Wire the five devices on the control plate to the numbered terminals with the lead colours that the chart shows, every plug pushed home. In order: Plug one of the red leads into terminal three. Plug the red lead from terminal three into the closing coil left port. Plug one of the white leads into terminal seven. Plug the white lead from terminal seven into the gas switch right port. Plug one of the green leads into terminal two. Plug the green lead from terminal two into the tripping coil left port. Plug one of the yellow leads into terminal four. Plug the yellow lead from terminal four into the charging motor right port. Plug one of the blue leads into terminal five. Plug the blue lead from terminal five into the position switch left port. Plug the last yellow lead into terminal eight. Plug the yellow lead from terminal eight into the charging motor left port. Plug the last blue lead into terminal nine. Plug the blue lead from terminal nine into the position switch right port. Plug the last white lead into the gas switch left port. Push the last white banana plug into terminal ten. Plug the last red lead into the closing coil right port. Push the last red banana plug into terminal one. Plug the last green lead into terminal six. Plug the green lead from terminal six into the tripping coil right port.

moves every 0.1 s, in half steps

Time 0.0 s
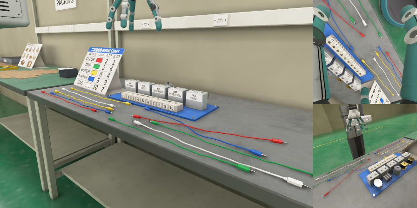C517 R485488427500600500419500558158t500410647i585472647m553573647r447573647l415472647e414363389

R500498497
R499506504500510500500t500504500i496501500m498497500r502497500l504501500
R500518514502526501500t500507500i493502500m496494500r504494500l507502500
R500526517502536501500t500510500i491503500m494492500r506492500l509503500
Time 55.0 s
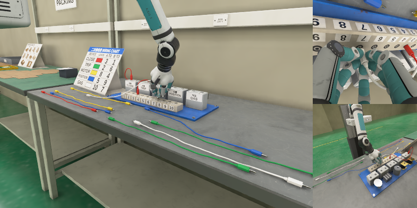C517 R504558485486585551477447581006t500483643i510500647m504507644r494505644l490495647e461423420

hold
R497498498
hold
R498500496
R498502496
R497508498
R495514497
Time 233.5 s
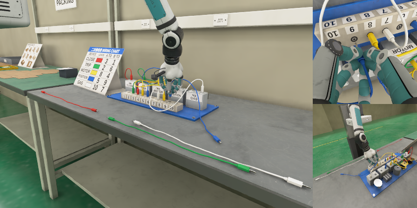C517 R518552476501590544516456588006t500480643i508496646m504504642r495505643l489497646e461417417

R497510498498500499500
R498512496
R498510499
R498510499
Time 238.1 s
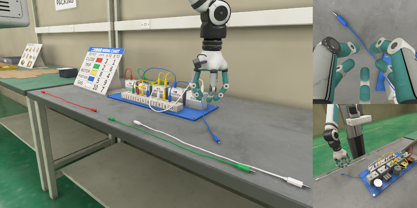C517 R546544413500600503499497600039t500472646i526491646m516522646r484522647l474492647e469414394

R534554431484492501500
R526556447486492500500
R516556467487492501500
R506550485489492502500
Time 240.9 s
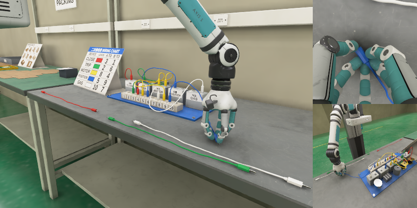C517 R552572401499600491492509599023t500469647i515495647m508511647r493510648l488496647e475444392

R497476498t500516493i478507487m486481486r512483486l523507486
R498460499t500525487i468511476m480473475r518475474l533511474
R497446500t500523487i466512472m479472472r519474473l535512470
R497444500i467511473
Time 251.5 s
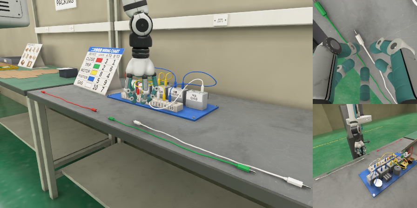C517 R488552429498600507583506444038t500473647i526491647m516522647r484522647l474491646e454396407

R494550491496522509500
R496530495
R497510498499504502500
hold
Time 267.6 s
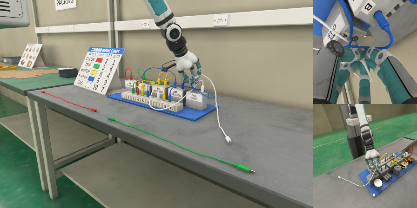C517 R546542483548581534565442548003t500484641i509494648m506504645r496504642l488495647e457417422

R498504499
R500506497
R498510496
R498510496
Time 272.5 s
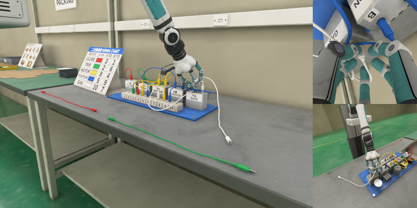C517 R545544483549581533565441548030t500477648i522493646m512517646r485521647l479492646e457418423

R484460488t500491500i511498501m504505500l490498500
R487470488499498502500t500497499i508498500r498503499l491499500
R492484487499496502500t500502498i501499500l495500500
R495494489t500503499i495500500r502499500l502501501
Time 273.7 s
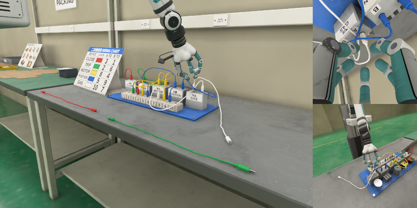C517 R540533477541585532563448557039t500472647i526492646m516522646r484523647l474492647e455406418

R500462421483482500500
R510468404481480499500
R517480397480480500500
R524492397478480504500
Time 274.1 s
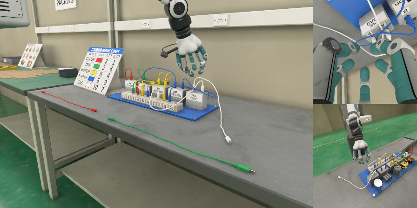C517 R542527458537589526554457572039t500472647i526492646m516522646r484523647l474492647e455398409

R527502397477480508500
R530510399477480508500
R532516400479480509500
R531524402479478509500
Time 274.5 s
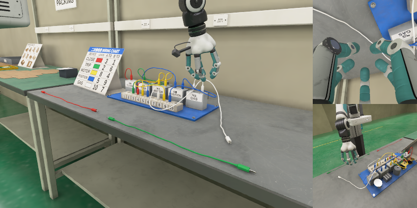C517 R549529436528595516544473586039t500472647i526492646m516522646r484523647l474492647e460401401

R531530404480478510500
R532538410480478510500
R532546414479478512500
R529556422481476513500
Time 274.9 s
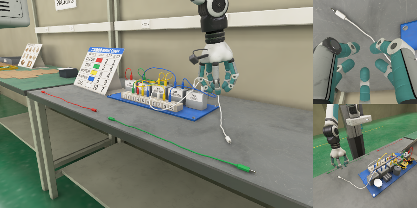C517 R556538416518598505530489595039t500472647i526492646m516522646r484523647l474492647e468411394

R526564430482476512500
R520568445483478510500
R512566462486478510500
R505560479487480508500
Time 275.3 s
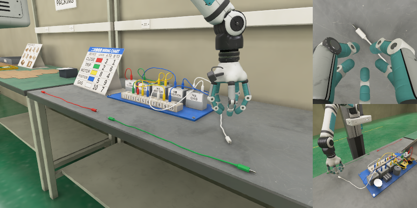C517 R560552403508600496513503599039t500472647i526492646m516522646r484523647l474492647e474429391

R503550490491482506500
R500528497495490504500
hold
hold
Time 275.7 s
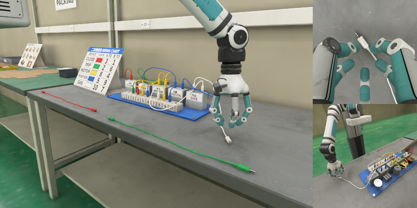C517 R561560402505600492504508600039t500472647i526492646m516522646r484523647l474492647e475438392

hold
hold
hold
R502528494
R503554490498502499500
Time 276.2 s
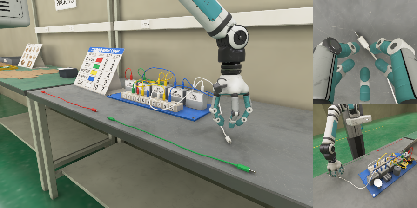C517 R561562401506600492505508600039t500472647i526492646m516522646r484523647l474492647e475441391

R500558490
R500542497
R498528499501500498500
R497516500t500502500i499500500m499499500r501499500l502500500
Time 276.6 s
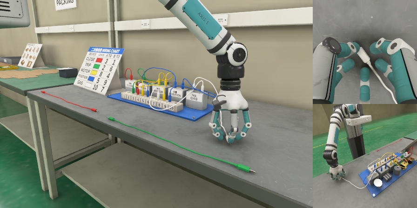C517 R562572400506599491506509599039t500472647i526492646m516522646r484523647l474492647e476451391

R497508500t500501500i496501500m497496500r503496500l505501500
R496510502l505502500
Ri496501500m497496500r503496500l505502500
Ri495502500m497496500r503496500l505502500
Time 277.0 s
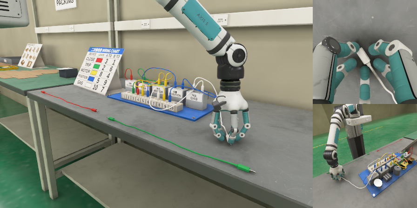C517 R562572400506599491506509599034t500471647i522493646m514518647r486519647l479493647e475452391

Rm497496500r503496500l505502500
Ri495502500m497496500r503496500l505502500
R497508500i495502500m497496500r503495500l505502500
Rt500501500i495501500m497496500r503495500l506502500
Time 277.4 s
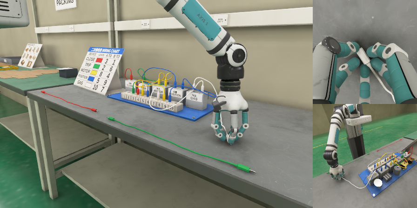C517 R562572400506599490506509599026t500472647i517495647m510514647r489514647l484495647e475452391

R497506500i495501500m497496500r503495500l506502500
R496504502i495502500m500499500r504495500l506502500
R496504499i499501499m500500499r501499499l506502499
R496502499t500506498i492503496m495493496r505493495l508502495
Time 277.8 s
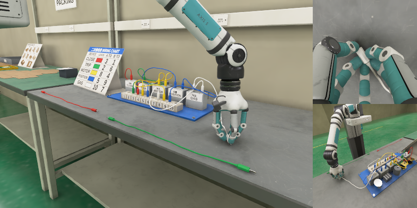C517 R562572400506599491506509599024t500471647i514495648m510513647r492511648l489497648e475452391

R496498499t500516493i479507486m486482487r513482486l520506485
R496490499t500525487i469510476m480473476r520473475l530509474
R497476500t500527485i466511472m479471473r521471472l533511471
R497460500
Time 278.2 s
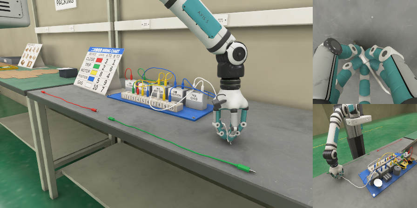C517 R562570400506599491506509599014t500478644i513495647m508509645r493508646l491496646e476449391

R496450499t500520488m480474474l532512472
R498444499
R498462499
R496484499
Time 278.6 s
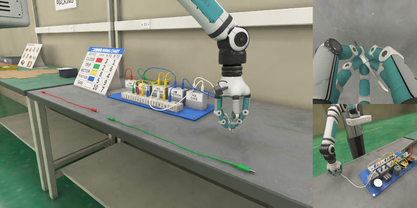C517 R562561400506599491505508600013t500478644i513495647m508509645r493507646l491496646e475440391

hold
hold
hold
hold
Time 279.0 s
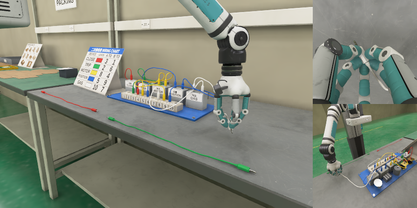C517 R561561400506599491506508600013t500478644i513495647m508509645r493507646l491496646e475439391

R493476510504500501500
R486456520512498504500
R474448536520496507500
R464452550526494511500
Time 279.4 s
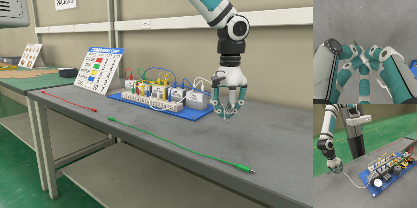C517 R558553406502600502504498600013t500478645i512495647m508509645r493507646l491496646e474432391

R460456563532492510500
R457462567535492510500
R456468569535492510500
R456470572535492510500
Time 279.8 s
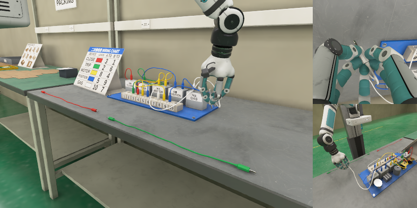C517 R549545421495596526499474597013t500478645i512495647m508509645r493507646l491496646e472423391

R455474573536492508500
R454478575537492507500
R453482577538494505500
R453482577539494503500
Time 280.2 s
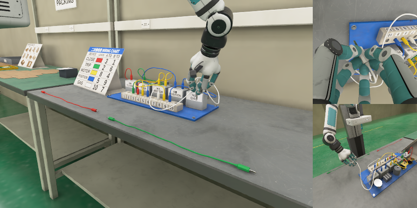C517 R540540438489586550496450586013t500478645i512495647m508509645r493507646l491496646e471419392

R452486581539496501500
R452488584537496500500
R451494586537498500500
R453504587536500498500
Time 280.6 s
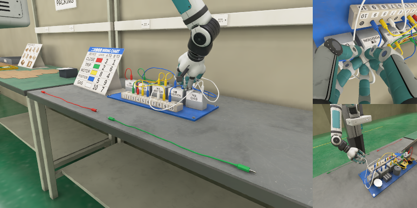C517 R530538457488570570494429570013t500478645i512495647m508509645r493507646l491496646e470419395

R460522577534502497500
R469538561530504497500
R482552536521504498500
R491554516513504499500
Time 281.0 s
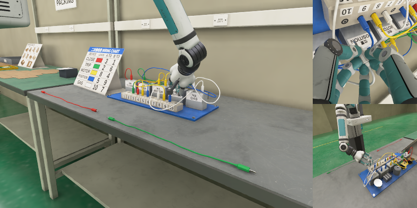C517 R525547469491557582494418556013t500478645i512495647m508509645r493507646l491496646e472428400

R495548504
R497536500502502501500
R498518499
hold
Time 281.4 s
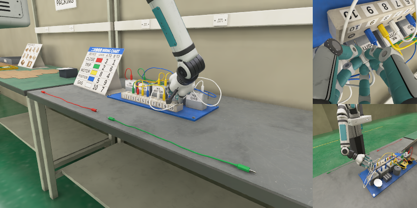C517 R525553469491555583495417555013t500478645i512495647m508509645r493507646l491496646e473436400

hold
hold
R496504499501500496500
R496508499502498494500
R494510498
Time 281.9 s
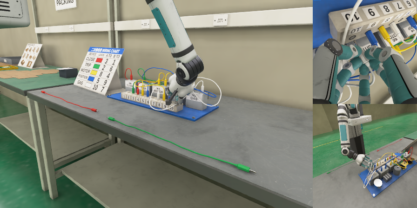C517 R525554469492555583493416555013t500478645i512495647m508509645r493507646l491496646e473437400

R497510498
R498510499
R500508500
R497506500
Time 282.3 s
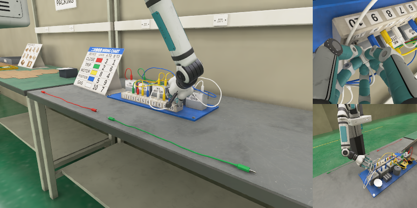C517 R525556469492555583493416554013t500478644i512496647m507509645r493507646l491496646e473439400

hold
hold
hold
R497506500496500499500
R497510498490500497500
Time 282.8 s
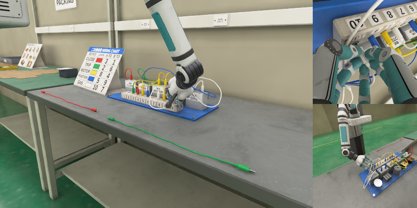C517 R525557469492556583493417555013t500478644i512496646m507509645r493507646l491496646e473439400

R496506499478500497500
R496500499468500497500
R496500499461500496500
R497500498458500497500
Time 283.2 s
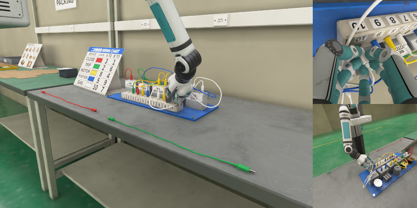C517 R525558469494571570491430571010t500482642i512497646m507509645r494507645l491496646e471432405

R496498499458500497500
R496500502463500496500t500511494
R496508499481500499500t500510494
R495516497500500500500r519475474
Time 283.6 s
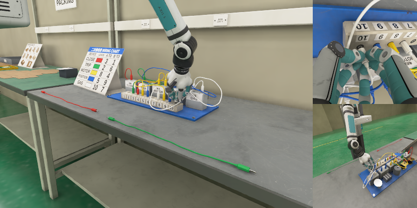C517 R525558469495585552490448585006t500487640i512498646m507508645r494507645l491497646e467427410

R495524497506500502500l533511472
R493528500504500501500m481474475
R494522501502500501500
R493518500
